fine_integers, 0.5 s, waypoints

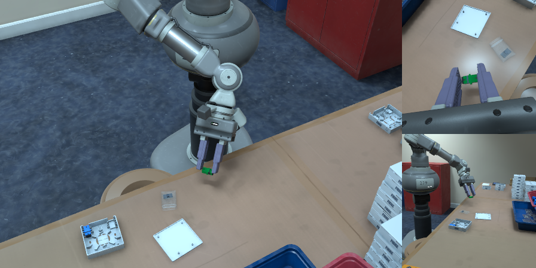R 590 168 88, 66 -2 -75, -4 -100 -1, 29. Camera 1324 386 926, -69 -22 -69, -30 95 -1
59025,16838,8775,29354,-559,11043,2879

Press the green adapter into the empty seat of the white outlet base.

72310,2617,7585,25875,-9018,9773,1889
